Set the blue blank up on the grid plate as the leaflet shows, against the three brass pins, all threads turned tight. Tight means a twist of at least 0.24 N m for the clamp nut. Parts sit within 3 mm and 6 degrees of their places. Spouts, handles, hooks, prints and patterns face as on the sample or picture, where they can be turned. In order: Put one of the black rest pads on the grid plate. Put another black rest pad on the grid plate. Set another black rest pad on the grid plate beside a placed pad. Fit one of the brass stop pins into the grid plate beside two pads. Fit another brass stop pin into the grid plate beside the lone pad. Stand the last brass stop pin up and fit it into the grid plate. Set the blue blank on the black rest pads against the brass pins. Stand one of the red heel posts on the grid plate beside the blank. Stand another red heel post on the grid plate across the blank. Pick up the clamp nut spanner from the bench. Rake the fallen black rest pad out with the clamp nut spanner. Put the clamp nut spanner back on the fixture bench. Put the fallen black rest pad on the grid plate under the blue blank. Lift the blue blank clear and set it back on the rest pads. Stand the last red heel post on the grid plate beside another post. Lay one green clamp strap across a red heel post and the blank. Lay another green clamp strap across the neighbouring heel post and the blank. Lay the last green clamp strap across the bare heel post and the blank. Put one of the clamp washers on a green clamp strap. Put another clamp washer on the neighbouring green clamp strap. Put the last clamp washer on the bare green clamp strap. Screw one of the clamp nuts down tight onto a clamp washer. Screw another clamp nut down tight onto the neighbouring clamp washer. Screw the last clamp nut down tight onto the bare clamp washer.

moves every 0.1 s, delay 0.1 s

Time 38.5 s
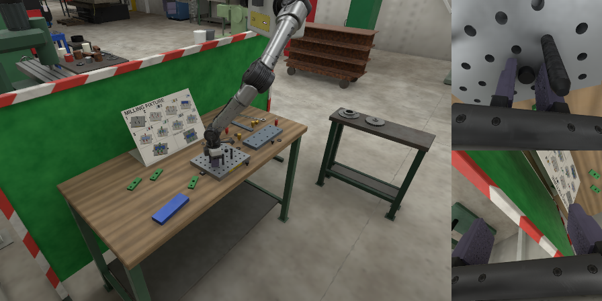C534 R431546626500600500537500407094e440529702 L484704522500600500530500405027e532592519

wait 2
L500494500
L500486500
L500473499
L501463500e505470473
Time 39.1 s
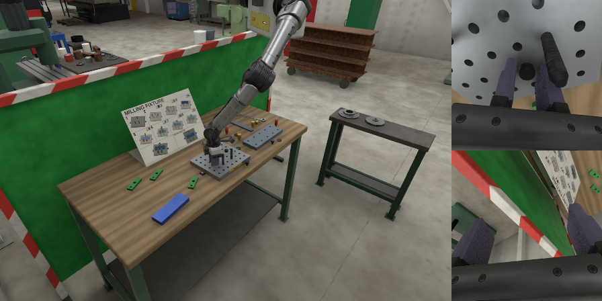C534 R431546626500600500537500407094e440529702 L484699522500600500530500405027e534587514

L506459503e508467472
L513462509500501500508e513471475
L523473516501507500500e516479480
L530486521501514499500e515488486
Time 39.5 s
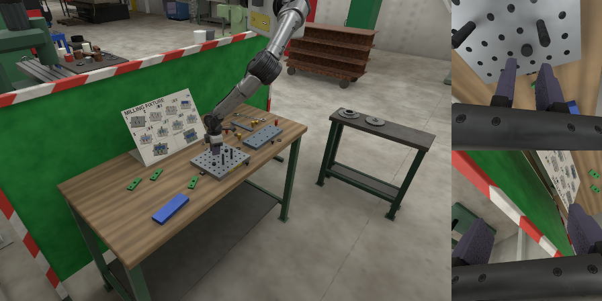C534 R431546626500600500537500407094e440529702 L488683525499600499528500404027e539574503

L538499526500517499500e515497492
L542506529500517500500e514503496
L544510530500516500500e514507498
L544511530500516500500e513510500
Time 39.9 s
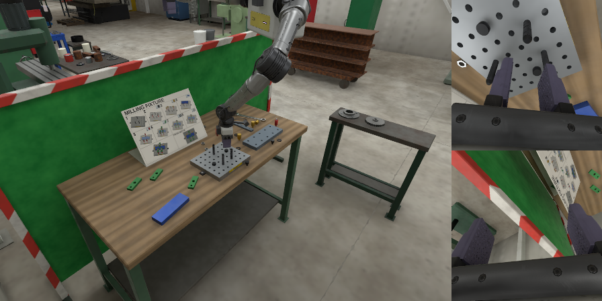C534 R431546626500600500537500407094e440529702 L504682536500600500504500400035e545575501

L543510530500516500500e512512501
L544510530500516499500e512513503
L543511530501516499500e511515505
L543511530501516500500e510516506
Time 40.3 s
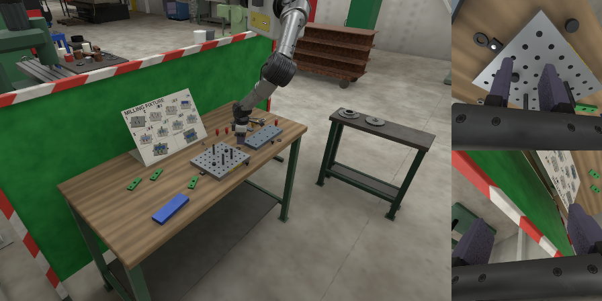C534 R431546626500600500537500407094e440529702 L523687549500600500480500402035e550580502

L543511530500516500500e512519507
L544510530500516500500e520522509
L543510530500516500500e520522511
L544510529500515500500e514521513
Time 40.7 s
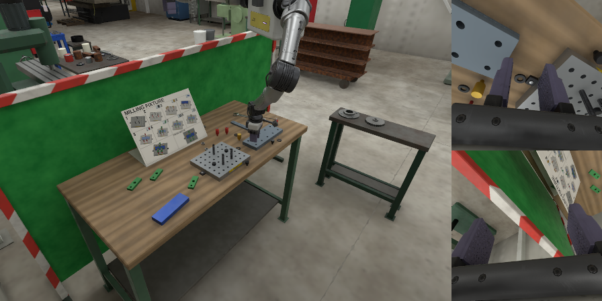C534 R431546626500600500537500407094e440529702 L542691562500600500457500410035e557589506

L542510530500515500500e516523514
L541510529500515500500e521523515
L535509523500513500500
L525508517500510500500
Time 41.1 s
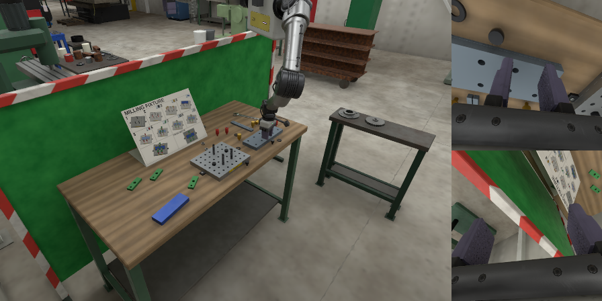C534 R431546626500600500537500407094e440529702 L560696575500600500438500422035e565598512

L513509509
L506509504
L501506501
hold
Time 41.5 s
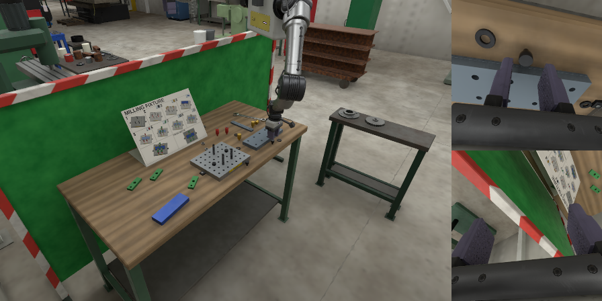C534 R431546626500600500537500407094e440529702 L565699578500600500433500426035e566602515

hold
L500500499500501500500
hold
hold
